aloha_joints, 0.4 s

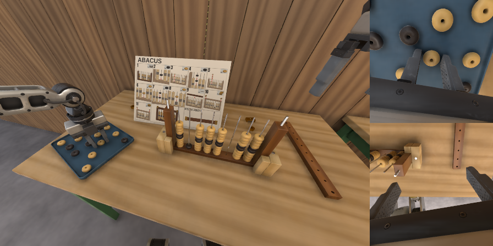R joints 141 64 -111 101 -63 111 -142, 370 -330 286, 0 0 -100, 0 -100 0, 110. L joints 109 62 -124 97 -83 72 -106, 444 350 17, 0 0 -100, 67 -74 0, 33. Torso joints 319. Base. Head 1 41. Camera 124 2 401, 76 1 -66, 2 -100 0
[1.907, 1.077, -2.173, 1.700, -1.451, 1.254, -1.848, 0.30, 2.465, 1.110, -1.939, 1.762, -1.104, 1.930, -2.476, 1.00, 0.319, 0.000, 0.000, 0.000, 0.020, 0.715]

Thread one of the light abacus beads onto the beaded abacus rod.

[1.911, 1.083, -2.167, 1.698, -1.443, 1.260, -1.855, 0.16, 2.465, 1.111, -1.939, 1.763, -1.104, 1.930, -2.476, 1.00, 0.319, 0.000, 0.000, 0.000, 0.020, 0.715]
